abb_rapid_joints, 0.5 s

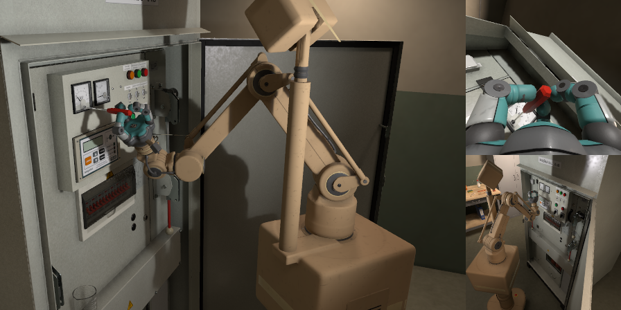R joints -62 38 140 153 73 -109, 225 580 673, -25 47 85, 56 -64 52, 21, tips 0 -22 107, 18 10 108, -17 10 107. Torso joints 299. Camera -918 850 920, 84 -44 -31, -46 -89 3
MoveAbsJ [-62.4,38.3,140.3,152.5,72.9,-108.9], vmax, fine, tool0;
g_MoveTo 20.6;
Set_thumb [0.0,-22.3,107.4];
Set_index [17.8,10.3,107.5];
Set_middle [-16.7,9.6,107.4];
Set_torso [299.0];

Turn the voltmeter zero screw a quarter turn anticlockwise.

MoveAbsJ [-56.8,31.3,134.6,131.5,72.3,-101.3], vmax, fine, tool0;
g_MoveTo 5.7;
Set_thumb [1.0,-11.3,98.5];
Set_index [11.0,0.4,98.7];
Set_middle [-15.6,0.6,102.4];
